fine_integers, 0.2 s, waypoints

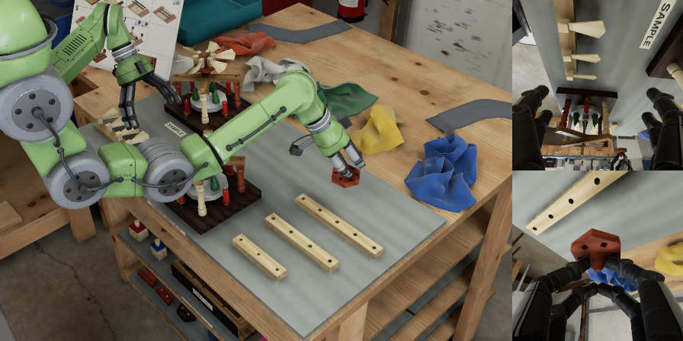R 679 -366 1020, 46 -28 -84, 53 85 0, 15, tips 18 -15 146, 18 16 147, -18 6 143, -18 -6 143. L 493 141 1007, 4 -50 -87, 100 8 0, 126, tips 18 71 147, 18 -71 147, -18 -71 147, -18 71 147. Base. Camera -177 -999 1885, 51 57 -64, 73 -68 -2
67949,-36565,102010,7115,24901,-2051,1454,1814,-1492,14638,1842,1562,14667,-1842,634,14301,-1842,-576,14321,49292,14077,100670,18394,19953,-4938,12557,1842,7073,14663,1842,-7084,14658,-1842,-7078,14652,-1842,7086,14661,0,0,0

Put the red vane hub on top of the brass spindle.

64939,-32063,105360,6239,25193,-1798,6,1814,58,13989,1842,-638,13718,-1842,-466,13752,-1842,519,13771,49287,14116,100669,18388,19951,-4929,12537,1842,7092,14677,1842,-7035,14612,-1842,-7032,14606,-1842,7037,14615,8,0,0
